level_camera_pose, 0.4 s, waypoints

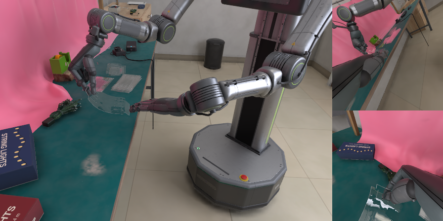R -257 396 765, 31 89 -32, -95 28 -12, 0, tips 18 47 150, 20 62 150, 8 53 76, -12 51 68, -26 49 62. L 0 472 642, -22 97 6, 68 20 -70, 35, tips 66 -123 88, 32 -170 115, 5 -183 121, -21 -172 116, -47 -146 101. Camera 1232, 2 52 85, 100 -3 0
R436599441531589468405528488000t500500500i500500500m500500500r500500500l500500500 L500618411478597506568520430035t500500500i500500500m500500500r500500500l500500500

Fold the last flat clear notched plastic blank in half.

R437598432532591474411519458000t500513496i502492498 L500618410478597506568520430035i500500501r500501501
